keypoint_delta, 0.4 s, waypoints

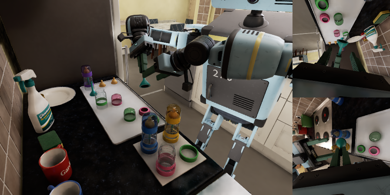R -10 257 646, 11 70 -71, -59 62 52, 9. L 26 258 586, -61 60 51, -79 -37 -49, 58. Base. Camera 516, 0 52 86, 100 -1 0

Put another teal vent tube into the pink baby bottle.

R500500500497503502502497498 L484538497500500501500500501
